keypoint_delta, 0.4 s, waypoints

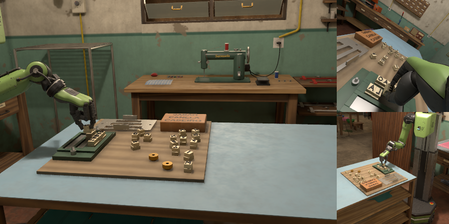R -277 325 1012, 15 99 4, 98 -14 -17, 8, tips 15 29 124, 16 61 125, 7 43 71, -10 41 63. Base. Camera 407, -1 27 96, 100 3 0

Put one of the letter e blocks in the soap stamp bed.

R497510498508499498492501501t500503499i500497500m500500500r500500500 B500500500
